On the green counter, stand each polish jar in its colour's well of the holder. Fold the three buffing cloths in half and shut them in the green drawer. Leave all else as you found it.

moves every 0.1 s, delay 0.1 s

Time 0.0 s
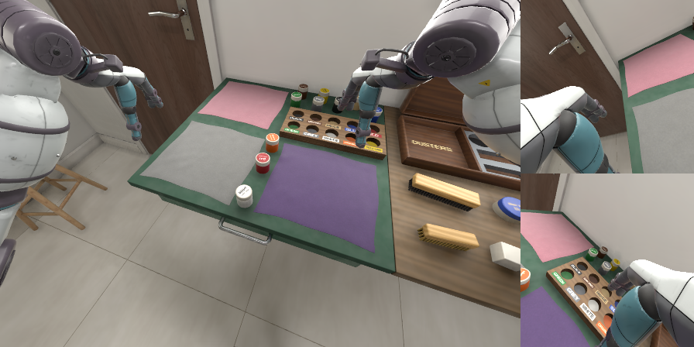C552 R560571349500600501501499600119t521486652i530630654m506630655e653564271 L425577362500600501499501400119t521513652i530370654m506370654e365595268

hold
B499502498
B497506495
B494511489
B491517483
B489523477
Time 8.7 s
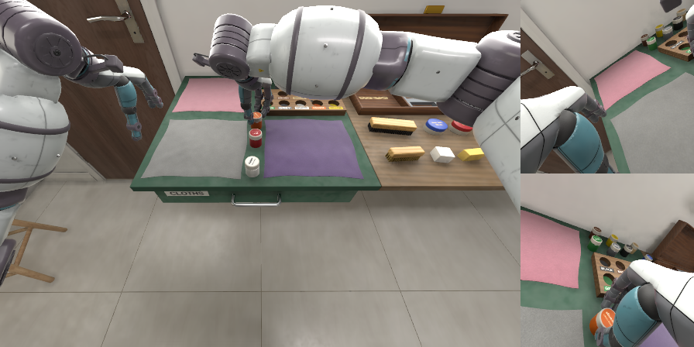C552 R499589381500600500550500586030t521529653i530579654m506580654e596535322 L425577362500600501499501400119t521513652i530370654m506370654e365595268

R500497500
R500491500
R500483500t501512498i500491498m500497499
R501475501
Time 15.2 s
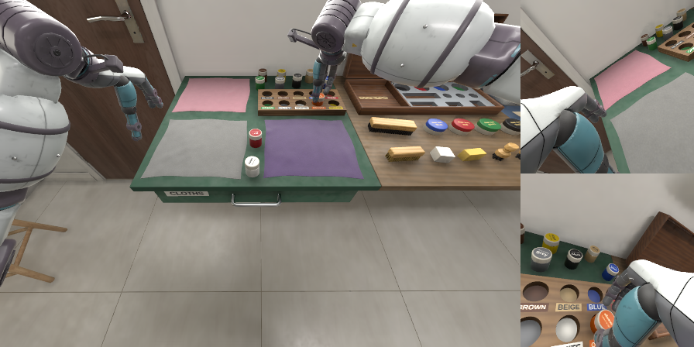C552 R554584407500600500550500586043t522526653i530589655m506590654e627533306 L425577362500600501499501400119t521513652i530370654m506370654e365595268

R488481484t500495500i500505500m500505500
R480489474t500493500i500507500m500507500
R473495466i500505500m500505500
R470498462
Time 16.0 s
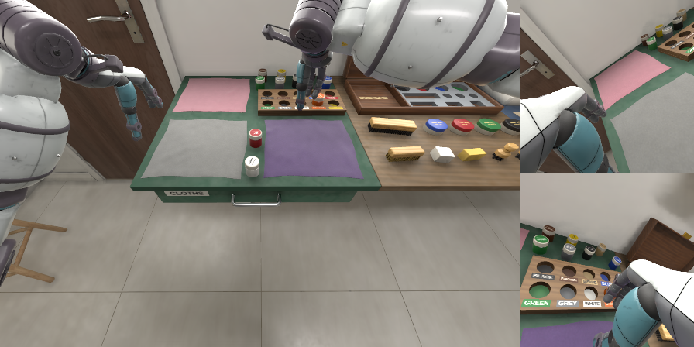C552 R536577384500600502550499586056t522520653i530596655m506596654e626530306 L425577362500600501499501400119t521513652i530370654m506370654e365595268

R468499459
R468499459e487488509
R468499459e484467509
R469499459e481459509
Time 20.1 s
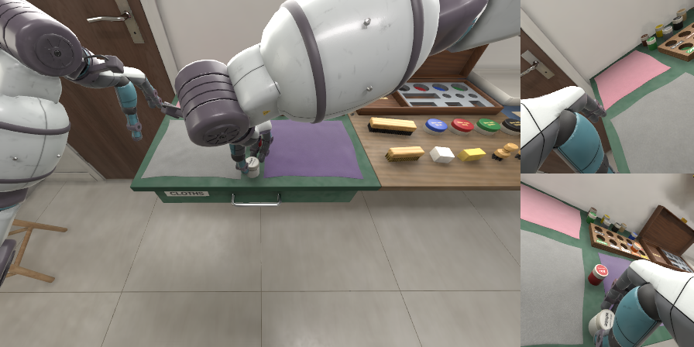C552 R497589332500600500550500587033t522525653i530578655m506578654e593502320 L425578362500600501499501400119t521513652i530370654m506370654e365595268

Rt500503500i500499500m499500500
Rt500508499i500496499m500499499
Rt500514498i500493498m500498498
Rt501514498i500492498m500496498
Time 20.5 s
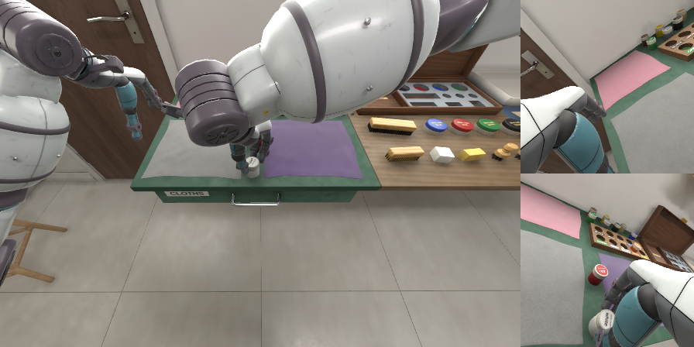C552 R497589332500600500550500587031t522527653i530578654m506578655e593502320 L425578362500600501499501400119t521513652i530370654m506370654e365595268

Rt501510499i500494499
hold
Rt501509498
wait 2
R500496500
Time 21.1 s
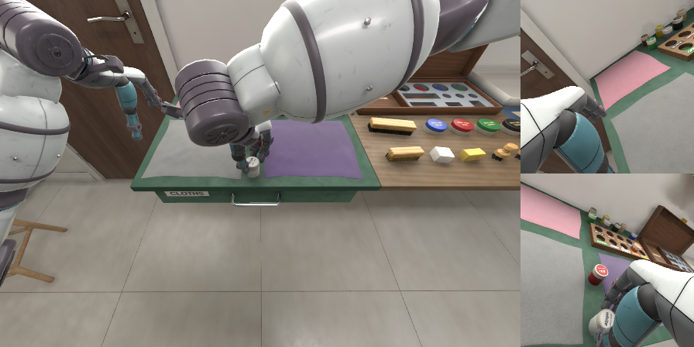C552 R497589332500600500550500587030t521528653i530578655m505577654e593502320 L425578362500600501499501400119t521513652i530370654m506370654e365595268

R500490500
R500483501
R501479502
R504475508t501510498i499493498
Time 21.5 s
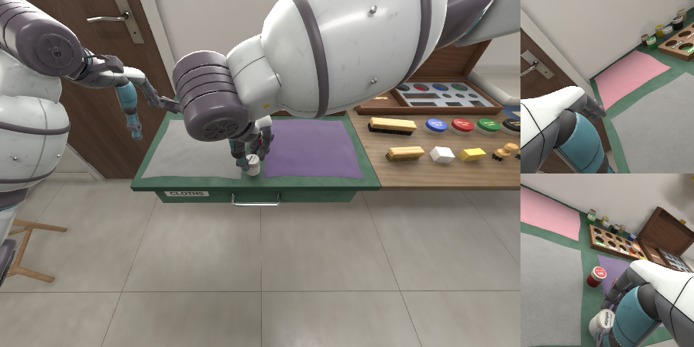C552 R497586332500600500550500587030t521528653i530578655m505577654e593501319 L425578362500600501499501400119t521513652i530370654m506370654e365595268

R508475515t501512498i499492498m501496499e514484490
R514481525t501513497i499491497
R518489533t501514497i500491497
R522496538
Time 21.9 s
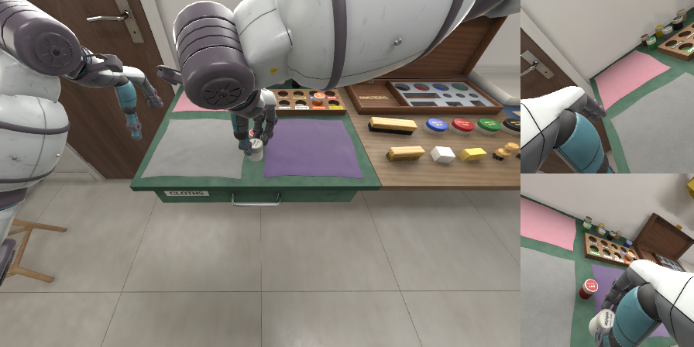C552 R500576338500600500550500587030t521528653i530578655m506577654e598495316 L425577362500600501499501400119t521513652i530370654m506370654e365595268

R522499539
R522500539
R522500539e516503493
R522500539e516502493
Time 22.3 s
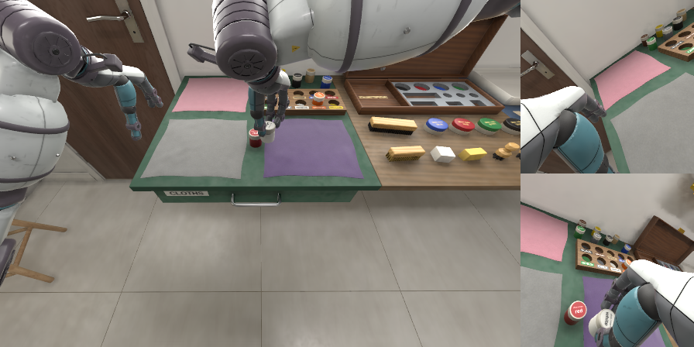C552 R509575353501600499550500587029t521528653i530578654m506577655e606497312 L425577362500600501499501400119t521513652i530370654m506370654e365595268

R522500539e514503494
R522501539e513505495
R522501539
R521500539
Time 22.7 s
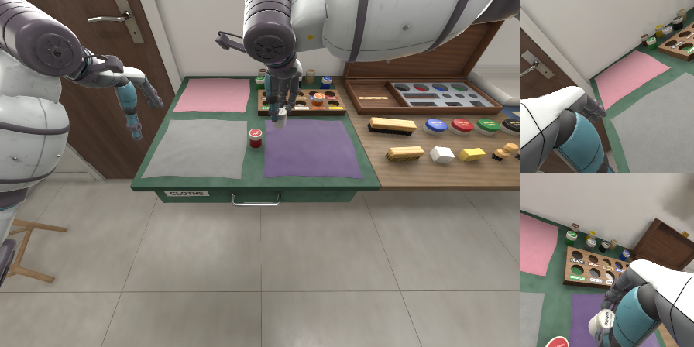C552 R518576369501600499550501587029t521528653i530578654m506577655e612499310 L425577362500600501499501400119t521513652i530370654m506370654e365595268

R522499539
R522499539
R522500539
R521500539e502504500
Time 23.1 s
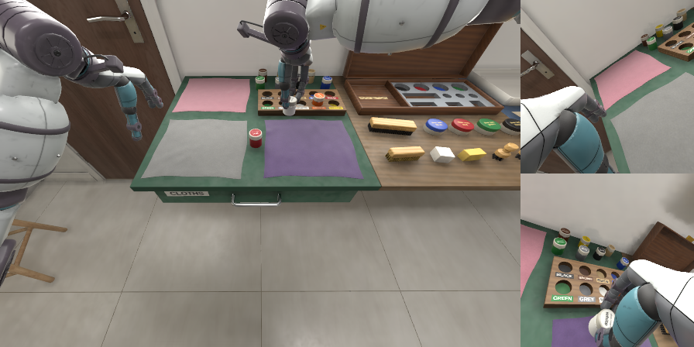C552 R526576385501600499550501586029t521528653i530578654m506577655e614501310 L425577362500600501499501400119t521513652i530370654m506370654e365595268

R520500538e501502500
R518500534
R516503530
R513508523
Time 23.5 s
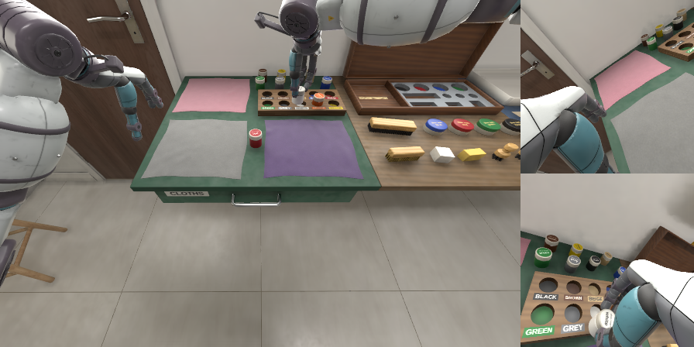C552 R535576400501600499550501587029t521528653i530578654m506577655e614503310 L425577362500600501499501400119t521513652i530370654m506370654e365595268

R509512517
R505514510
R502512505
R500507501
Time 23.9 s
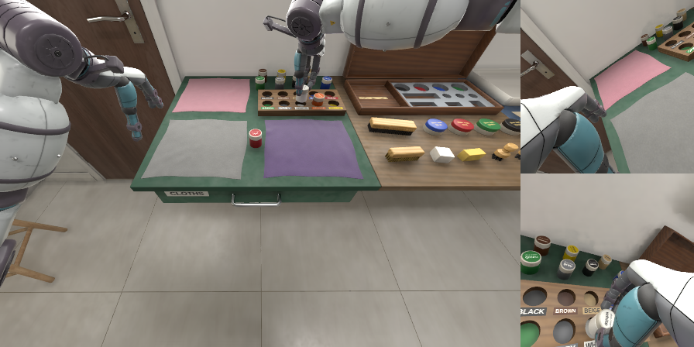C552 R539580407501600499550501586029t521528653i530578654m506577655e614507311 L425578362500600501499501400119t521513652i530370654m506370654e365595268

hold
R500500499501500501500
hold
hold
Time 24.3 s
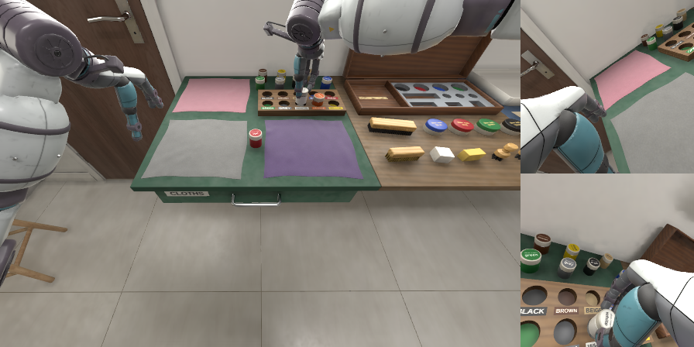C552 R539582408500600500550500587029t521528653i530578654m506577655e614508312 L425578362500600501499501400119t521513652i530370654m506370654e365595268

R500501500
R501503501
R501504501
R501505500t501513498m500495498
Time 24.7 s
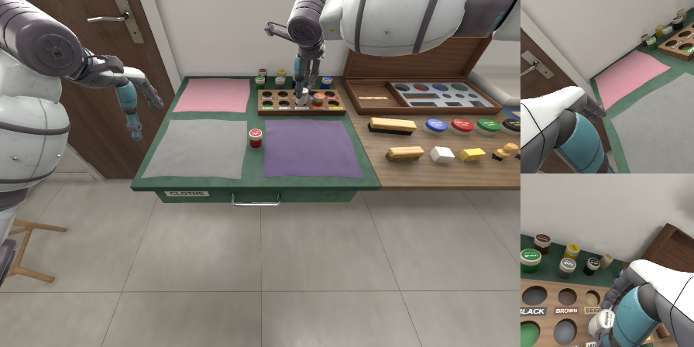C552 R539582408500600500550500587029t521528653i530578654m506577655e614508311 L425578362500600501499501400119t521513652i530370654m506370654e365595268

R500505500
R500505500
R500505500
R500505500
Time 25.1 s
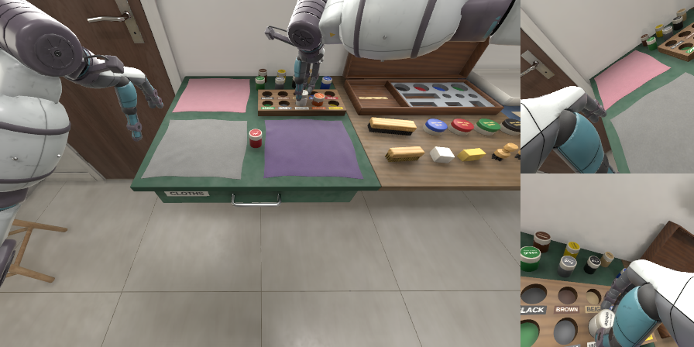C552 R539585408500600500550500587029t521528653i530577654m506577654e614509312 L425578362500600501499501400119t521513652i530370654m506370654e365595268

R500505500
R500504500
R500504500
R500504500
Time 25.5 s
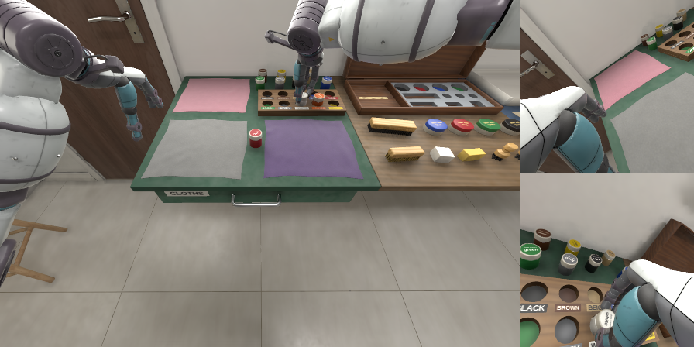C552 R539587408500600500550500587029t521528653i530577654m506577654e614510312 L425578362500600501499501400119t521513652i530370654m506370654e365595268

R500504500
hold
R500500500
hold
hold
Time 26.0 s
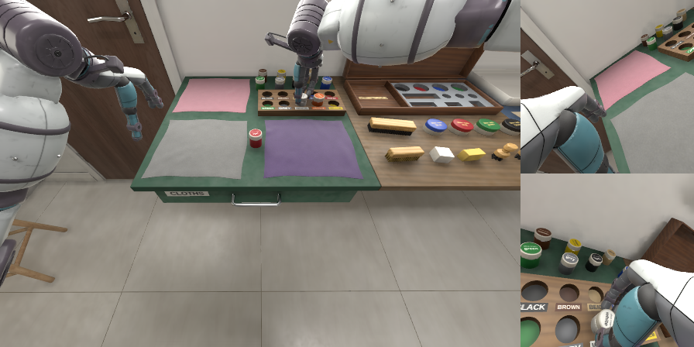C552 R539587408500600500550500587029t521528653i530577654m506577654e614511312 L425578362500600501499501400119t521513652i530370654m506370654e365595268

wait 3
Rt501512498i499493498m501496499
Rt501505499i500497499m500498499
Rt500499500i500501500m500501500
hold
Rt500499500i500501500m500501500
Ri500501500m500501500
Rt500498500i500502500m500503500
Rt500494500i500508500m500508500
Rt500495500i500509500m500511500
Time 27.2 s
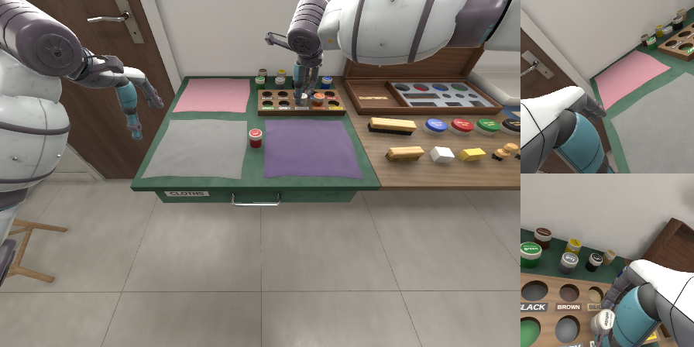C552 R539587408500600500550500587034t521525653i530580654m506579654e614511312 L425578362500600501499501400119t521513652i530370654m506370654e365595268

Rt500498500m500508500
Rt500502500
Rt500504500
Rt500504500
Rt500504500
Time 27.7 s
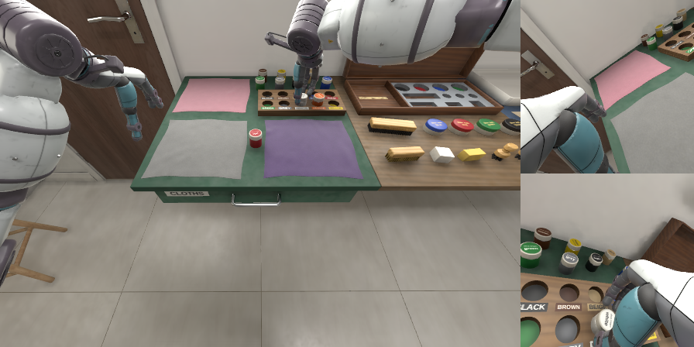C552 R539587408500600500550500587045t521524653i530589654m506589654e614511312 L425578362500600501499501400119t521513652i530370654m506370654e365595268

hold
hold
R500494500
R500486501
R500477506500499500500
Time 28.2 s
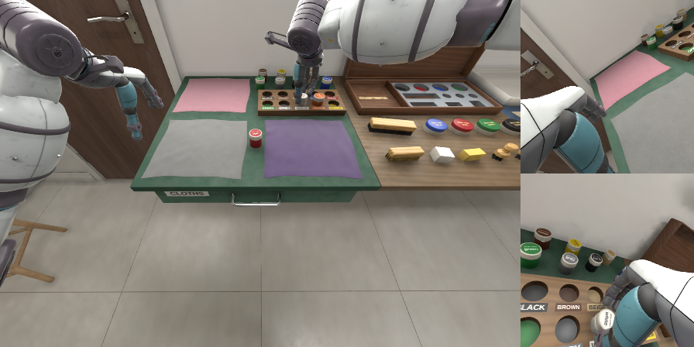C552 R539586408500600500550500587042t522526653i530589654m506589654e614510312 L425578362500600501499501400119t521513652i530370654m506370654e365595268

R500473513500497500500t500498500i500502500m500502500
R500480526500494500500t500496500i500505500m500504500
R500490538500491500500i500504500
R501498546500488500500
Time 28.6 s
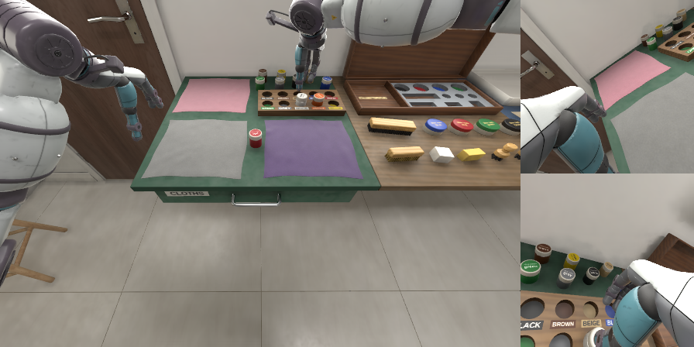C552 R539577415500600500545500589047t521524653i530592654m506592654e613507312 L425577362500600501499501400119t521513652i530370654m506370654e365595268

R501499547500486500500
R502499546501485500500
R501499546501486500500
R501505545501487500500
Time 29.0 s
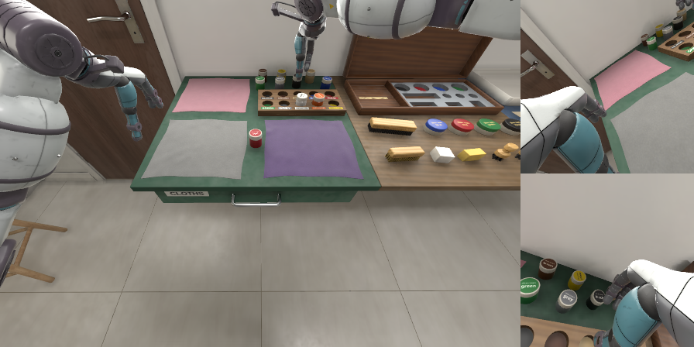C552 R539576433500600499527501596050t521523653i530593654m506593654e605511317 L425578362500600501499501400119t521513652i530370654m506370654e365595268

R501513542501489500500
R501524529502493500500e481518510
R501530516e490515505
R501527505502499500500
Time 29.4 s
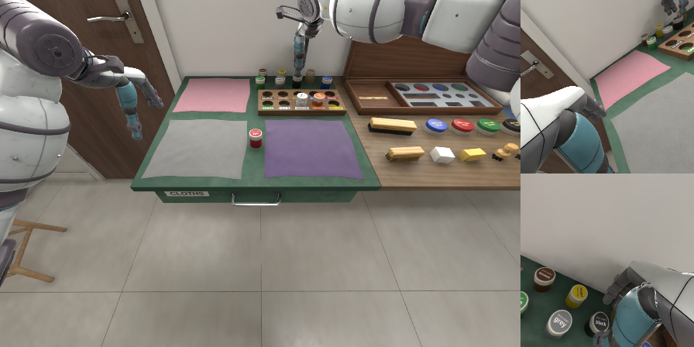C552 R539583447501600498515501599050t521523653i530593654m506593654e595518322 L425578362500600501499501400119t521513652i530370654m506370654e365595267

R501521501
R500511500
hold
hold
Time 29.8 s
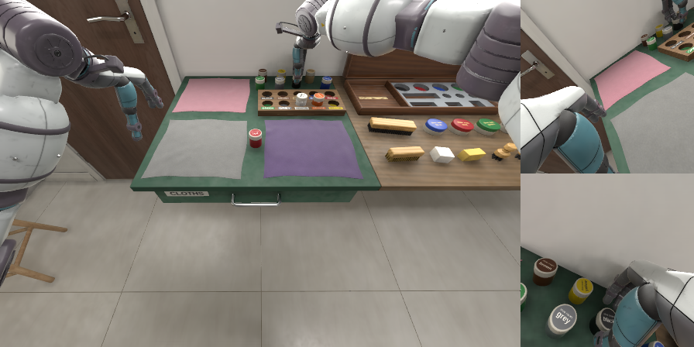C552 R539590448501600500514500599050t521523653i530593654m506593654e594522323 L425578362500600501499501400119t521513652i530370654m506370654e365595268

hold
Rt500505500i500497500m500497500
Rt500506500i500495500m500495500
Rt500506500
Rt500505500i500495500m500495500
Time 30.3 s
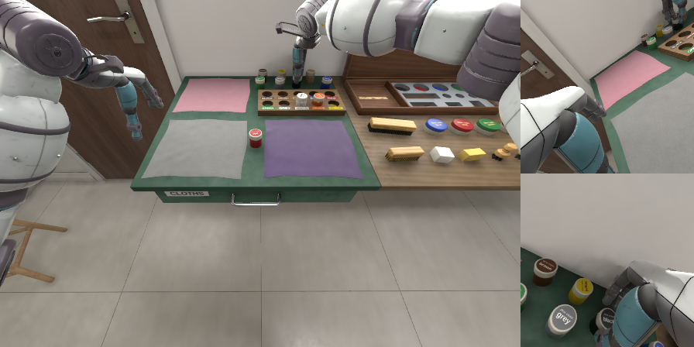C552 R539590448501600500514500599042t522527653i530590654m506590654e594522323 L425578362500600501499501400119t521513652i530370654m506370654e365595268

Rt500499500i500496500m500495500
Ri500496500m500495500
Ri500496500m500495500
Ri500496500m500495500
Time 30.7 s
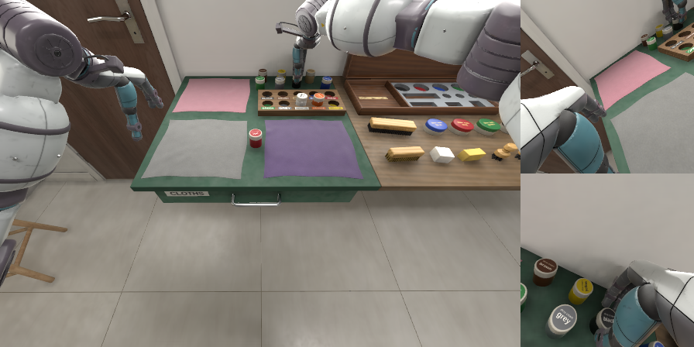C552 R539589448501600500514500599037t521527653i530585654m506584654e594522323 L425578362500600501499501400119t521513652i530370654m506370654e365595268

Ri500496500m500495500
Ri500495500m500495500
Ri500495500m500495500
Ri500495500m500501500
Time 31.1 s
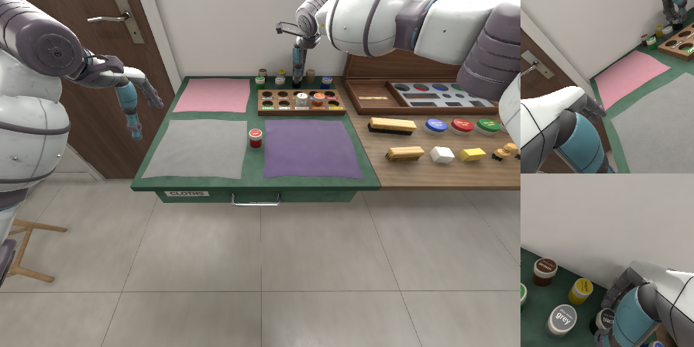C552 R540589448501600500514500599033t521526653i530580655m506579655e594522323 L425578362500600501499501400119t521513652i530370654m506370654e365595268

Rt500505499i500499499m500499499
Rt501511499i500497499m500498499
Rt501513498i500496498m500496499
Rt501510499
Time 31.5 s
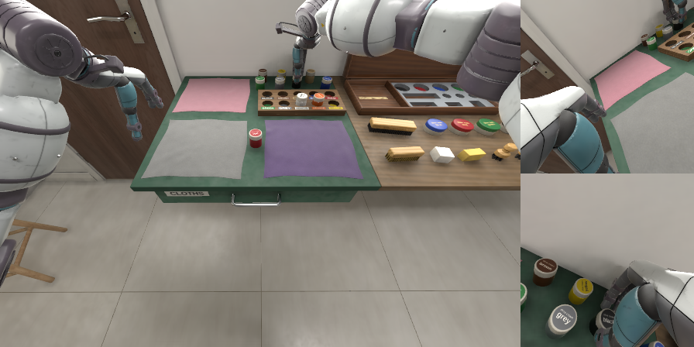C552 R539590448501600500514500599030t522528653i530579654m505578654e594522323 L425578362500600501499501400119t521513652i530370654m506370654e365595268

Rt500510498i499494498
hold
hold
R500494500
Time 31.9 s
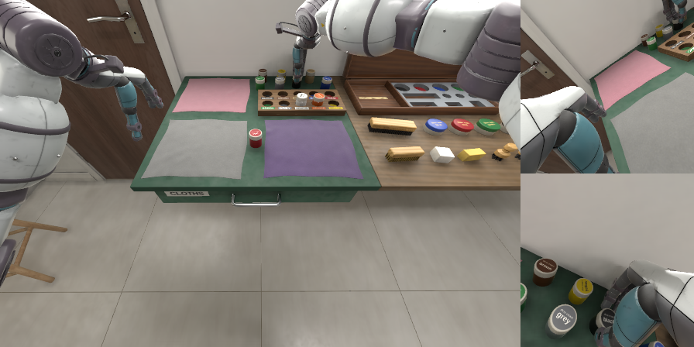C552 R539589448501600500514500599030t521529653i530579654m505578655e594522323 L425578362500600501499501400119t521513652i530370654m506370654e365595268

R500488500
R500478501
R500471500500501500500
R496465497500502500500t501511498i500493498m501495498
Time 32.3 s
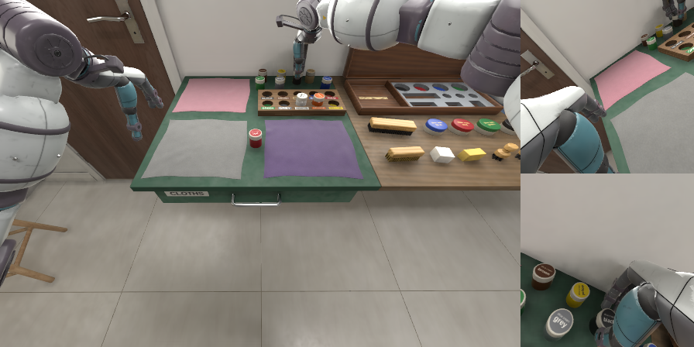C552 R540584449501600500514500599030t521529653i530579654m505578655e594520322 L425578362500600501499501400119t521513652i530370654m506370654e365595268

R490466492500503500500t501512498i500492498
R479476484500505500500t501514497
R471490478499506500500
R466498474499506500500
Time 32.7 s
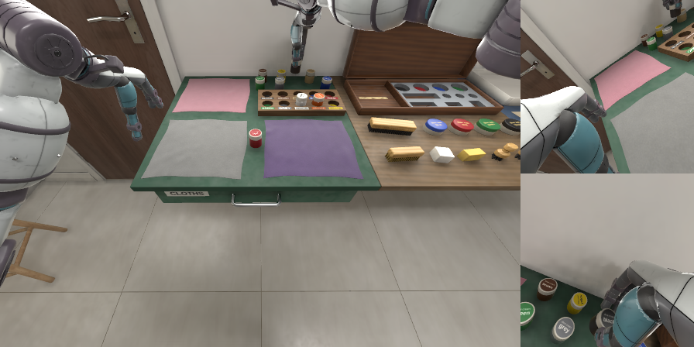C552 R534573444500600500520500598029t521529653i530579654m506578655e594513322 L425578362500600501499501400119t521513652i530370654m506370654e365595268

R465500474499506500500
R465500473500507500500
R466500473500506500500
R466501474499506500500
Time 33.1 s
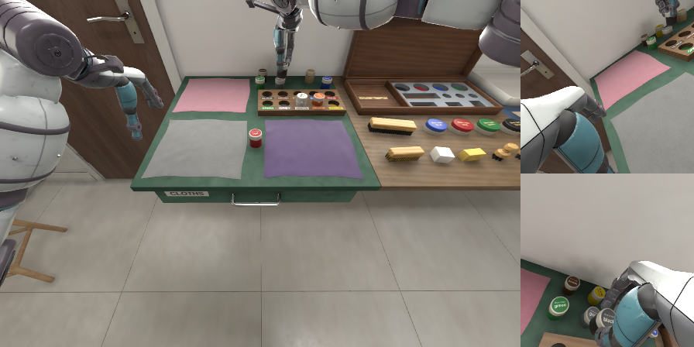C552 R520572433500600501529499596029t521529653i530579654m506578655e592510322 L425578362500600501499501400119t521513652i530370654m506370654e365595268

R468505476499505499500
R475514482499503499500e489498502
R485521488499501500500
R495522495
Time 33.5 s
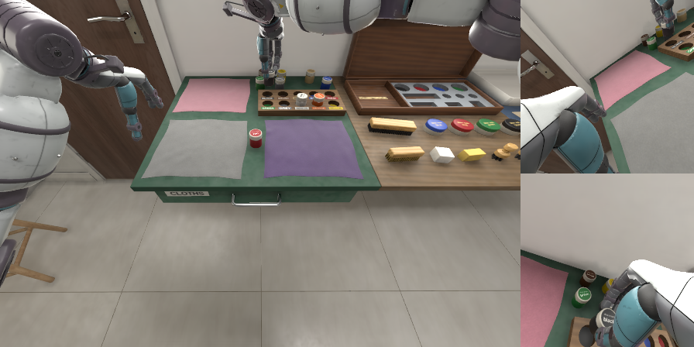C552 R509576425501600500534499594029t521529653i530579654m506578655e587508323 L425578362500600501499501400119t521513652i530370654m506370654e365595268

R499517498
R500510500
hold
hold
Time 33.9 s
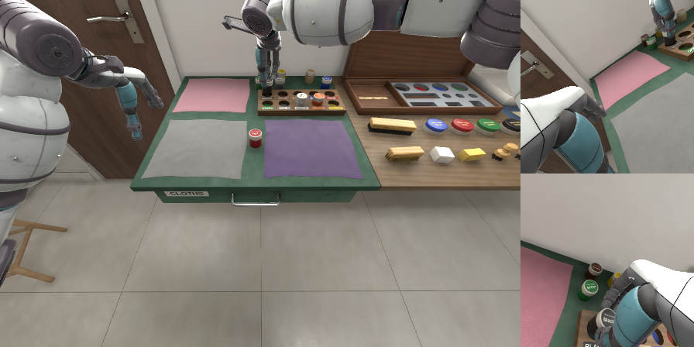C552 R508582424500600499534500594029t521529653i530579654m506578655e587511323 L425578362500600501499501400119t521513652i530370654m506370654e365595268

hold
hold
R501500500
R501501498
R501502498
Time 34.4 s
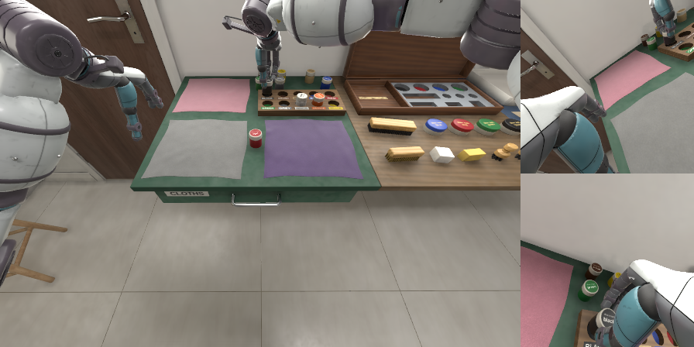C552 R508582424500600499534500594029t521529653i530579654m506578655e587511323 L425578362500600501499501400119t521513652i530370654m506370654e365595268

R500504498
R500505500
R500506500
R500506500
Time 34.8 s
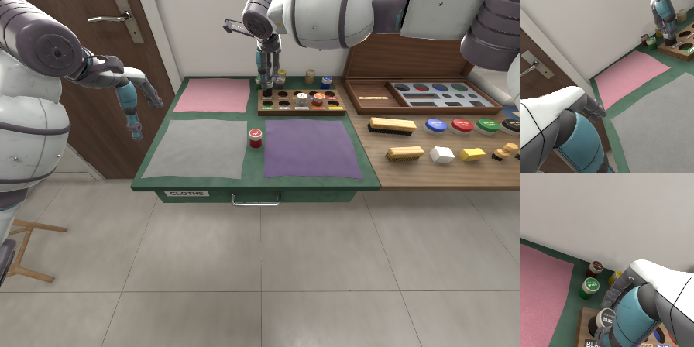C552 R509584424500600500534500594029t521529653i530579654m506578655e587511323 L425578362500600501499501400119t521513652i530370654m506370654e365595268

R500506499
R500506500
R500505500
R500506500
